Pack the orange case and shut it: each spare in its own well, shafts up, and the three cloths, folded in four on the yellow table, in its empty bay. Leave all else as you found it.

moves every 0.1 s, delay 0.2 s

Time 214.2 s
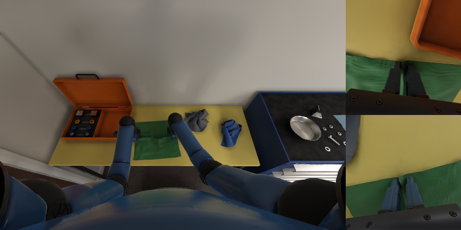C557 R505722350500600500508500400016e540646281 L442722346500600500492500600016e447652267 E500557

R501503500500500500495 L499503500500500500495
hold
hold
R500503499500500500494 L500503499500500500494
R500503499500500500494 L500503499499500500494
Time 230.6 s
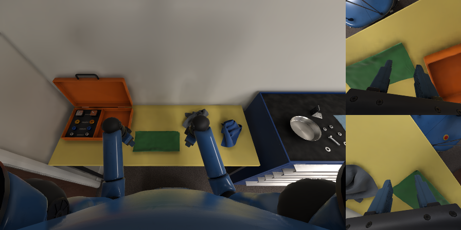C557 R526692331492599506446500416046e555653254 L440695331506600508417500556046e449654249 E500557

L522503508498489500500
L526504510498487501500
L530505511498486501503
L531505511498485500500
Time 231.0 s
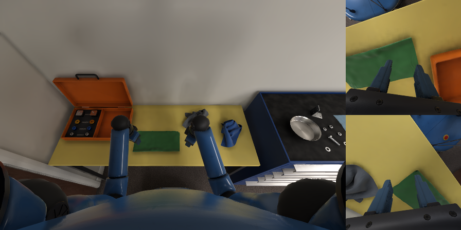C557 R526692331492599506446500416046e555653254 L449696334503600506410500543046e449654251 E500557

L531504511498485500500
L531505510498485500500
L530505510498486500500
L526504509498488500500
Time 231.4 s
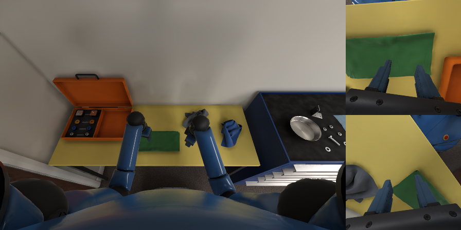C557 R526692331492599506446500416046e555653254 L463699339501600504402500521049e450653258 E500557

L522503508498489500500
L517502505498492500500
L511501504499495500500
L506501502500497500500
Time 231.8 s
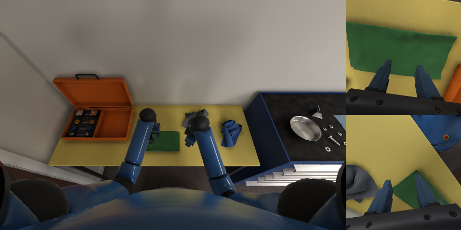C557 R526692331492599506446500416046e555653254 L474701343500600500400500503049e453652265 E500557

hold
hold
hold
L499507499
L500515498
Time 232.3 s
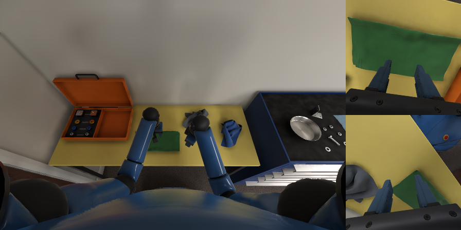C557 R526692331492599506447500416046e555653254 L476701343499600500400499499049e454651267 E500557

L500522498
L500525498
L500524499
L500521499
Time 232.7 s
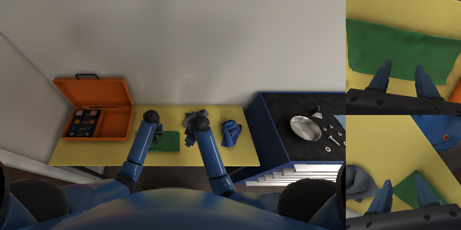C557 R526692331492599506446500416046e555653254 L476707343499600500400499499049e454652266 E500557

L500518500
L500514500
L500507500
hold
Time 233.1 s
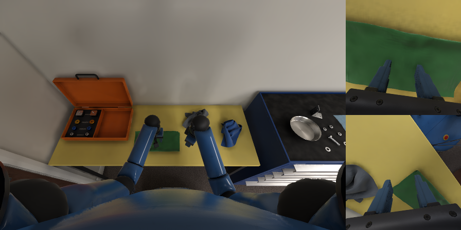C557 R526692331492599506446500416046e555653254 L476716342499600500400499499049e454652266 E500557

hold
L500503499
L500506500
L500507500
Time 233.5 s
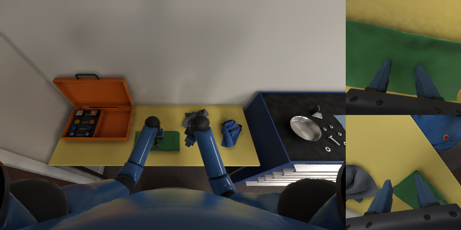C557 R526692331492599506447500416046e555653254 L476719342499600500400499499049e454652266 E500557

L500506500
L500504500
hold
hold
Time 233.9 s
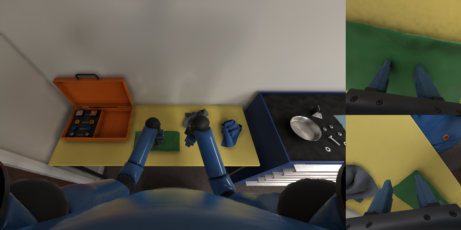C557 R526692331492599506446500416046e555653254 L476722342500600500400500499049e454652267 E500557

hold
L500502500500500500495
hold
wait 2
L500502499500500500496
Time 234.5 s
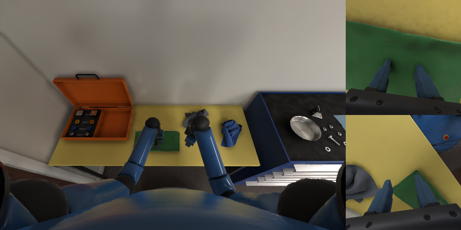C557 R526692331492599506447500416046e555653254 L476722343500600500400500499049e454652267 E500557

hold
hold
L499502499500500500494
hold
